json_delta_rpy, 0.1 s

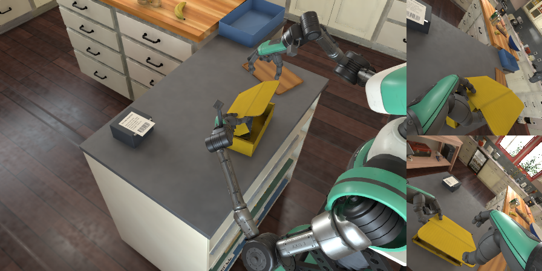R 493 -130 1143, 0 1 -100, 98 17 0, 70, tips 15 4 124, 24 89 125, 7 89 125, -10 40 66, -21 39 59. L 502 -12 1024, -28 -92 -28, -87 13 47, 28, tips 13 -17 124, 17 -77 125, 6 -44 72, -10 -40 64, -21 -39 58. Base. Camera 125 715 1871, 39 -52 -76, -81 -59 0

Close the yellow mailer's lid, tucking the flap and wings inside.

{"left": {"grip": 0.00, "middle": {"middle_x": 0.0, "middle_y": -0.1, "middle_z": -1.9}, "ring": {"ring_x": 0.0, "ring_y": 0.0, "ring_z": -1.8}, "little": {"little_x": 0.3, "little_y": -0.5, "little_z": -1.8}}}
